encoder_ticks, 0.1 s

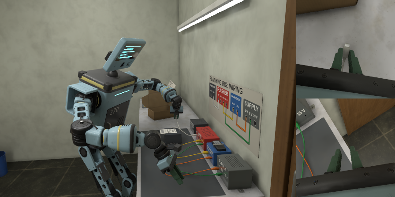R joints 93 52 -78 77 -110 54 20, 668 -376 105, 54 9 -84, 15 -99 -1, 23. L joints 75 83 -77 115 -121 98 148, 321 542 56, -21 48 -85, 92 38 -1, 16. Torso joints 457. Base. Camera 931 -1127 647, -45 86 -23, 89 45 -6
3101,2639,1158,2929,791,2658,2273,23,2896,2990,1171,3354,675,3167,3729,16,457,0,0,2048

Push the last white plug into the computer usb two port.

3101,2639,1158,2929,791,2658,2273,23,2905,3020,1183,3424,639,3161,3635,0,457,0,0,2048
